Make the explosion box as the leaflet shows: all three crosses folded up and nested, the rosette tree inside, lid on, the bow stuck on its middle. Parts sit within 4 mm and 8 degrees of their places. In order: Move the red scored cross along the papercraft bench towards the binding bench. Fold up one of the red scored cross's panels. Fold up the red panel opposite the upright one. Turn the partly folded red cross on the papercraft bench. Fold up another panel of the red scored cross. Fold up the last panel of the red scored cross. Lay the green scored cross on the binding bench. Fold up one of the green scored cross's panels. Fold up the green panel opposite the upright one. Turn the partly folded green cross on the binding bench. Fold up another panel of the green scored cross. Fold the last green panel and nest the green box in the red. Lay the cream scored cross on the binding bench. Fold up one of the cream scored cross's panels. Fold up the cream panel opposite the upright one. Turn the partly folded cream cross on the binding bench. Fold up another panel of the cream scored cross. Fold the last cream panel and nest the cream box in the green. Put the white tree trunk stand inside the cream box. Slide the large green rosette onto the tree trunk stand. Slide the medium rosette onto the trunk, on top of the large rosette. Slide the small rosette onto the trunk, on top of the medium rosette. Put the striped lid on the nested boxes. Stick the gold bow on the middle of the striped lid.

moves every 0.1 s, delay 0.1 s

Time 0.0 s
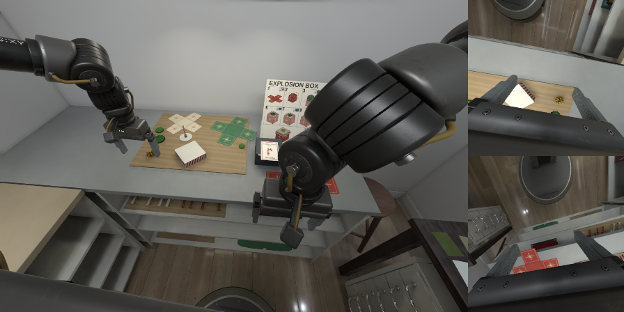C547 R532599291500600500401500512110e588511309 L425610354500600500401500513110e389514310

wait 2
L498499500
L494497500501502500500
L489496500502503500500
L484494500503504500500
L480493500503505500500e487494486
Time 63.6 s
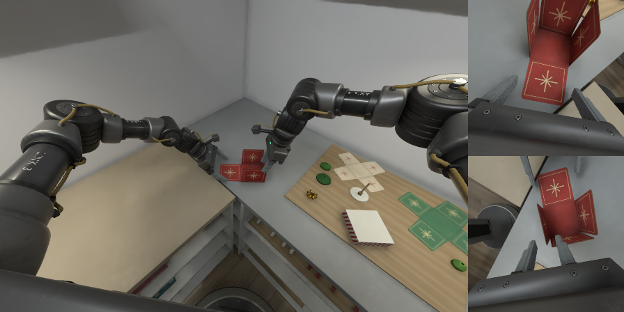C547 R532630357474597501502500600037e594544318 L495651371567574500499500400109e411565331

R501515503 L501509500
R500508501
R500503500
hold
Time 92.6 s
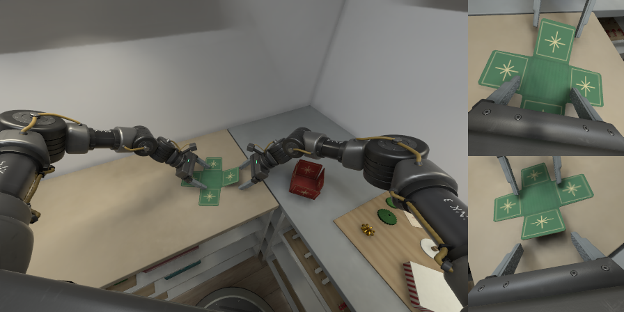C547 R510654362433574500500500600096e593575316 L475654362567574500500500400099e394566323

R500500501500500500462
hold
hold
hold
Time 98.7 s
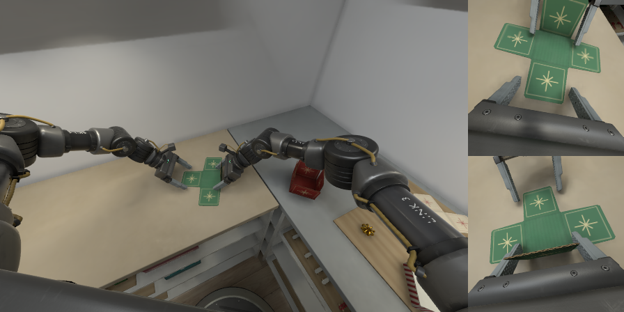C547 R485655362433574500500500600099e571577318 L455655362567574500501500400096e384563316

hold
L500501501500500500470
hold
hold
hold
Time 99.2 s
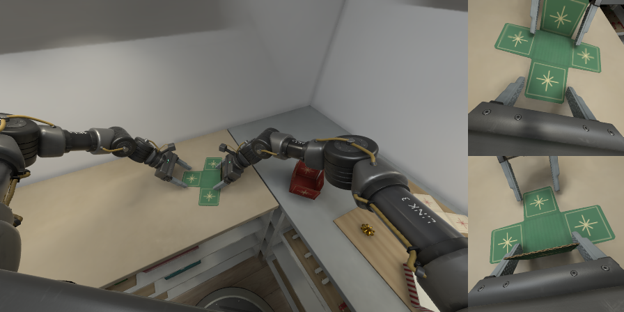C547 R485655362433574500500500600099e571577318 L455655362567574500500500400078e384563316

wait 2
L501499500
L501494500
L502488500
L504482500
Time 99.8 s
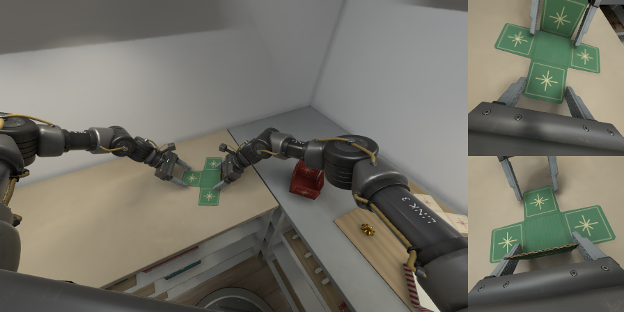C547 R485655362433574500500500600099e571577318 L455653362566575500501500400078e384563316

L508479500
L513476500
L520476500
L526478500
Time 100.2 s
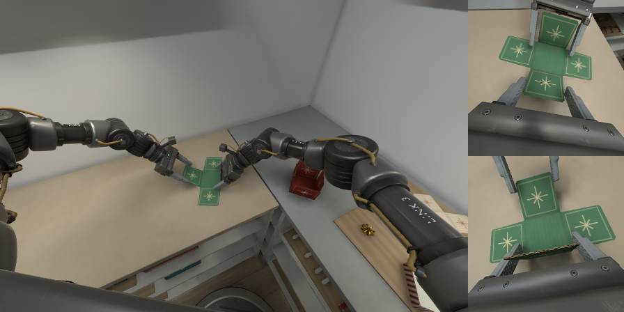C547 R485655362433574500500500600099e571577318 L458645362566575501501500400078e383558316

L518488500
L498503501
L486511501499500499519
L486510501
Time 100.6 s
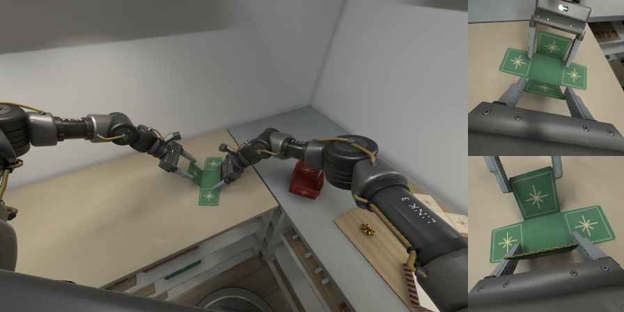C547 R484655362433574500500500600099e570577318 L462642362567575501501500400077e383556317

L494505500
hold
hold
hold
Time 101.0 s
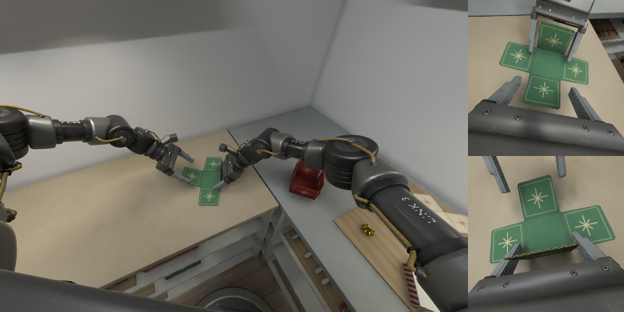C547 R485655362433574500500500600099e571577318 L460643362567574500501499400096e383557316

L495505501
L487513501
L480520501
L477522500
